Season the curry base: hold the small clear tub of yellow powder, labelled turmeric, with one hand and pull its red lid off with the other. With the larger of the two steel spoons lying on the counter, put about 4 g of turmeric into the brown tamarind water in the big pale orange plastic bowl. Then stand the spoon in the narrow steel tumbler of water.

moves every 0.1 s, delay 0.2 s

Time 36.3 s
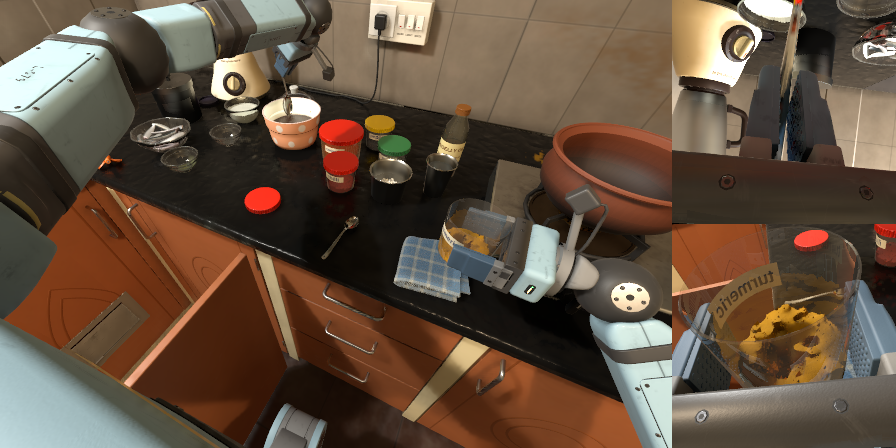C547 R544581319414504551551500586072e612631214 L463571459447575539442501419010e427533361

L533481479499501499500
L540494475499502498500
L543500473499502498500
L543501473499502498500
L542501473499502498500
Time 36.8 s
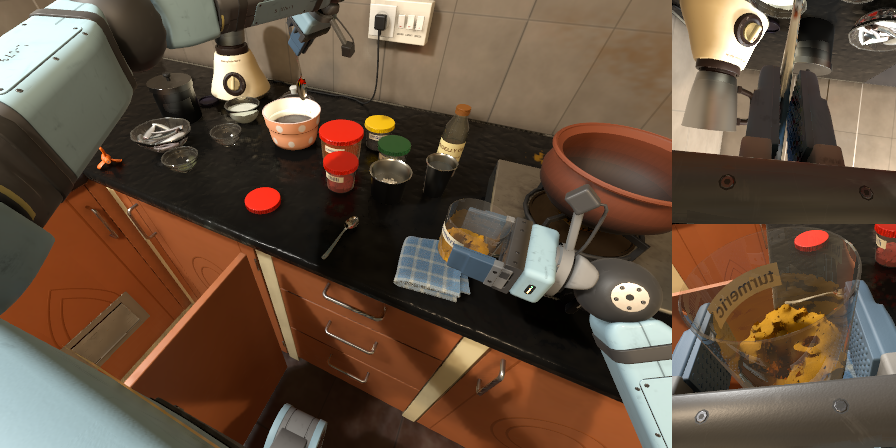C547 R544581319414504551551500586072e612631214 L478558449449576540440501420010e430526361

L542501473499502498500
L542501473499501498500
L543501472499501498500
L543501472499502498500
L542501473499502498500
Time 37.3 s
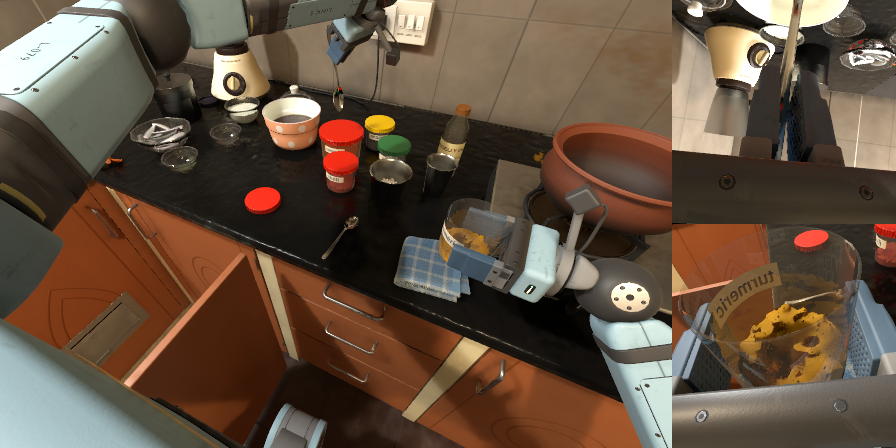C547 R544581319414504551551500586072e612631214 L501558434453579540437502422010e440526360

L542501473499502498500
L543501473499502498500
L543501473499502498500
L542501473499502498500
L542501473499502498500
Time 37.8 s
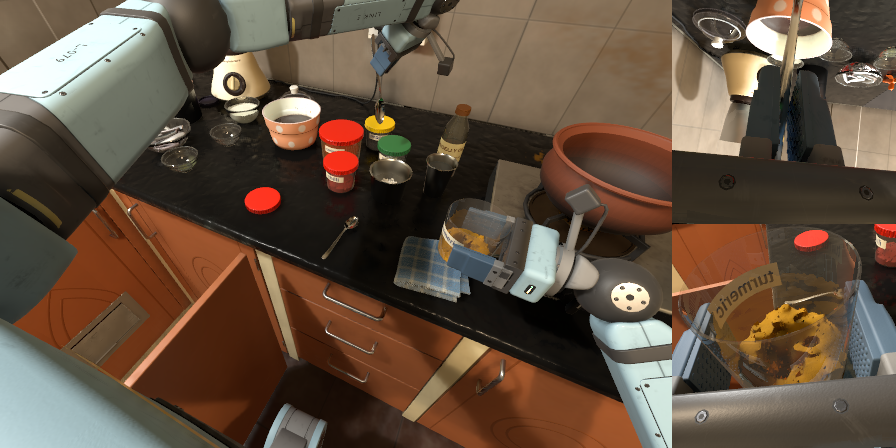C547 R544581319414504551551500586072e612631214 L525559419458581540434503425010e454526359

L542501473499502498500e532493489
L542503473499502498500e533494488
L539505475499502498500
L527513482
L514519491500501499500
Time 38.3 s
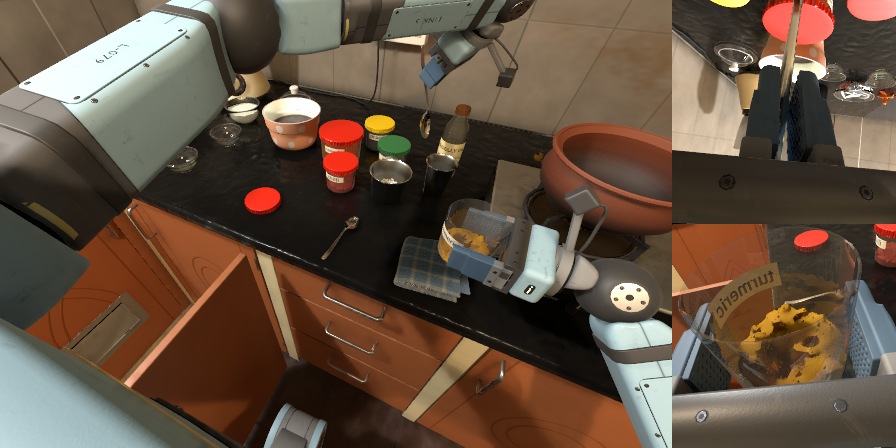C547 R544581319414504551551500586072e612630214 L546560405462583540432504427010e472525353

L505514497
L502505499
hold
hold
hold
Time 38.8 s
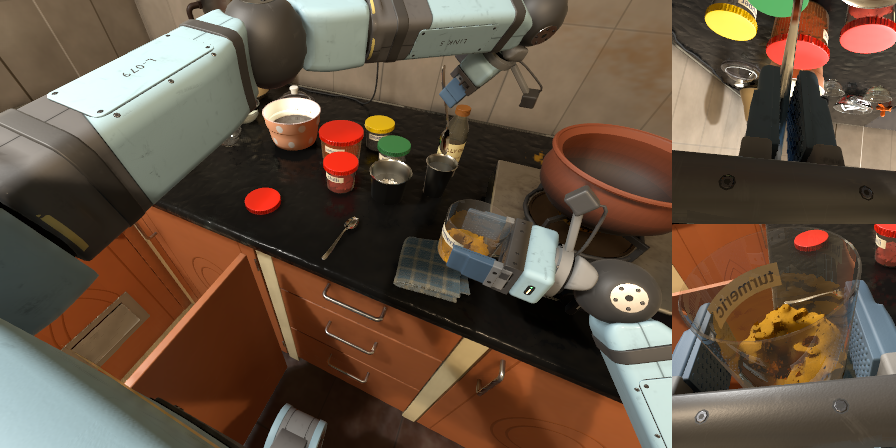C547 R544581319414504551552500586072e612631214 L557566399464584540431505428010e478528351

hold
L499499500
L499499500
hold
hold
